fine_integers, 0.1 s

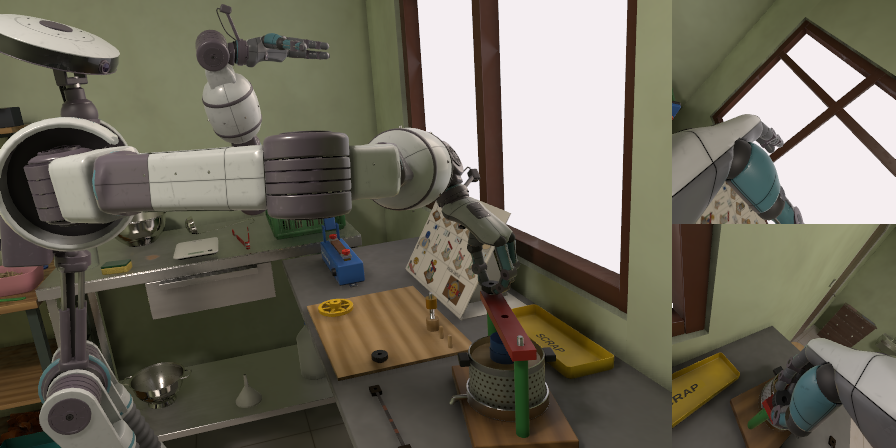R 736 -430 219, 2 2 -100, 13 -99 -2, 25, tips 24 35 153, 34 78 155, 9 83 154. L 613 95 719, 71 -68 -17, -69 -72 3, 119, tips 21 14 152, 30 -130 154, 6 -130 154. Base. Camera 109 -1245 631, 35 90 -26, 92 -38 -11
73627,-43009,21861,-31170,-1982,-409,2482,2356,3532,15309,3385,7837,15485,890,8272,15421,61317,9543,71906,19452,-7526,16143,11900,2138,1352,15194,2992,-12960,15360,579,-13011,15448,0,0,0

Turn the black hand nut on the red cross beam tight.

73198,-43115,21860,-30856,5642,-181,978,1956,5032,14809,3283,6916,15176,837,7427,15135,61017,9471,72045,19426,-7550,16162,11900,2133,1348,15195,2992,-12954,15362,579,-13005,15449,-8,-4,2
